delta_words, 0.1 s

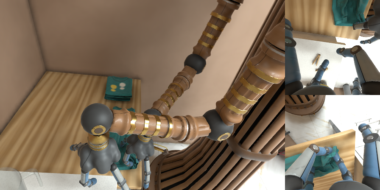R 49 799 464, -17 98 -11, -83 -20 -51, 3, tips 0 -13 174, 116 0 177, 0 10 173, -116 0 177. L -74 644 328, 0 100 0, 59 0 81, 43, tips 0 32 179, 146 0 157, 0 -31 179, -140 0 163. Camera 827, 7 63 77, 99 -12 0

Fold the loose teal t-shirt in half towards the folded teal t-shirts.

R right 2 up 1 away 1 tipnear 2 tipleft 4 close 3t500503498i500500500m500495497r500500500 L left 1 away 11 tipaway 0 open 1t500500500i500500500m500500500r494500494
